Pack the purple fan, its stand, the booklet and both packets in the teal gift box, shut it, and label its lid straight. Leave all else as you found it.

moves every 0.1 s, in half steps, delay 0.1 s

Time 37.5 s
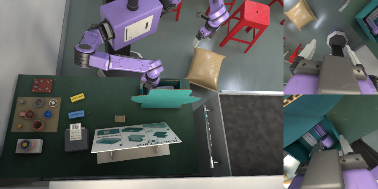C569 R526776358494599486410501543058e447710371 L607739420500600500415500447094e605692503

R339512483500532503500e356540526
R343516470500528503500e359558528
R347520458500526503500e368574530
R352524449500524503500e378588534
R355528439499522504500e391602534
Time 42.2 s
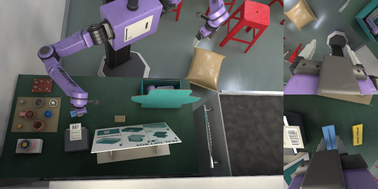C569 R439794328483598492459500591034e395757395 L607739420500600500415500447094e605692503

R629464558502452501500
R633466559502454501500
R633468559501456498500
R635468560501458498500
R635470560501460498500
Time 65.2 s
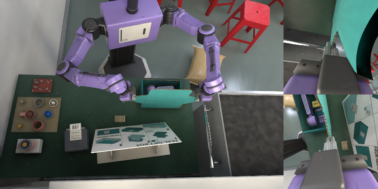C569 R513761339544590501501500400002e424752371 L601761340500600500498500600006e609724422

R500498513500522500500 L498500512500478500500
R502500520500532500500 L497500519500468500500
R504500524500540500500 L496500523502460501500
R504498527500546500500e485488506 L494500526502454501500
R507498526500550500500e492486504 L491500526502450501500
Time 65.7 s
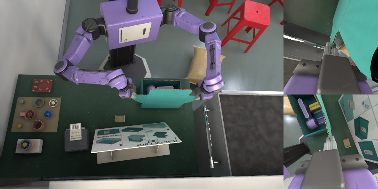C569 R514761342543590491480500402002e420751372 L601761343500600500478500597006e612722425

R510498529500552500500 L490500528500448500500
R513498529501552498500 L487500528500446500500
R513500529501554498500 L484500528500446500500e514484524
R515498528503554500500 L481500529502446501500e510484522
R518500525503554500500 L479500525502446501500e507484519
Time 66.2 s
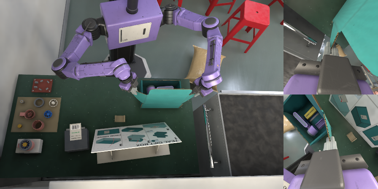C569 R516761347537590476447500415002e420746372 L599761349500600499445501583006e615719430

R521500525502554501500 L478500523502446501500e504482517
R522500524500552500500 L476500522500446500500
R523500522500552500500 L475500521500446500500
R526500519500552500500e543456492 L475500518500446500500
R527498517500552500500e550454493 L473500517502446501500
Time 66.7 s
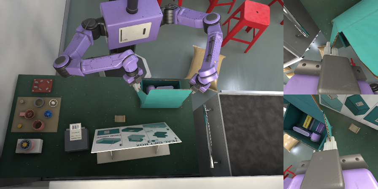C569 R519761352526590465420500440002e425738371 L595761353500600499418501558006e615715434

R528498516500552500500e555454494 L473500514502446501500
R530500514500552500500 L471500513502446501500
R531500513500552500500 L470500511500446500500
R531500510500552500500 L470500508500448500500
R532500508500552500500 L469500506500448500500e483480502
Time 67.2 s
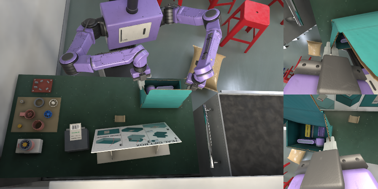C569 R525761354512590458404500473002e436728371 L590761355500600500403500525006e613710436

R530500507498548499500 L471500504499450502500e486484501
R528502507496544499500 L473502504497454500500e492486506
R524508512487536500500 L480508509489462501500
R519514518476526498500e541470511 L484514516476472501500
R512522526466516497500e532476511 L489522525466482500500
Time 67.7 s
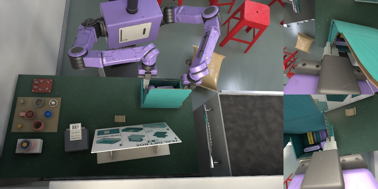C569 R529761356499588452400500503002e447718373 L585761357501600495400500495006e613707439

R507528532457508498500e528480510 L494528532457492501500
R504530532456502500500 L497532531457496501500
R503532528457500501500 L497532529457500501500
R502528523463498500500 L498528524463500500500
R502522517473498501500 L497522519472502500500
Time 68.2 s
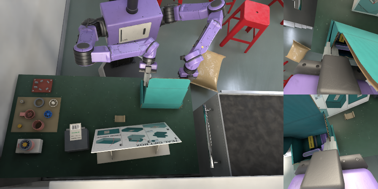C569 R530767361498570429400503506002e453714376 L584767362501594467400498491006e624711454

R501516511483498502500 L497516513482502500500
hold
hold
hold
hold
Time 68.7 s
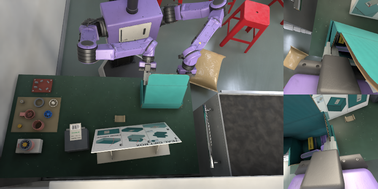C569 R530769363498564423400503505002e455712377 L584769364501591459400497492006e627713458

R500500503 L499500502501500498519
hold
hold
R502500501500500500500
L502496501
L501474511
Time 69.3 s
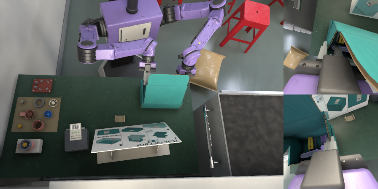C569 R530769363498565424400503505002e455712377 L584769364501591459400498492025e627712458

L501448524
L499420536502506501500
L495402543504514501500e502490538
L492394540507528501500
L490392536511540499500
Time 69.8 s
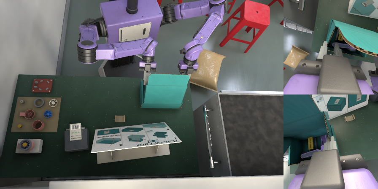C569 R530769363498564424400503506002e455712377 L584757369499592460400497496025e627710464

L485394527513548497500
L482396519514552496540
L475404508514552496540
L469410497514552496540e465468458
L460422485512552495533
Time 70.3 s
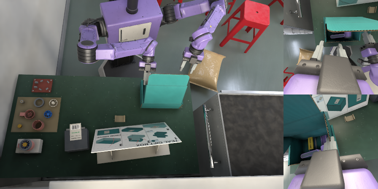C569 R530769363498564424400503506002e455712377 L580737373490595469404498527070e623705462

L455434473512552495500
L450450461511552493500
L444462451511552493500
L441476440509552492500
L441486433509552492500
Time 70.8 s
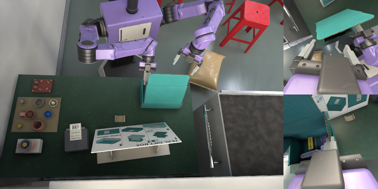C569 R530769363498565424400503506002e455712377 L571726367485597482419499558094e611700447

L441498427509552489500
L443506424509552489500e413516399
L446514424506552490500
L453520425506552490500
L460524430505552488500
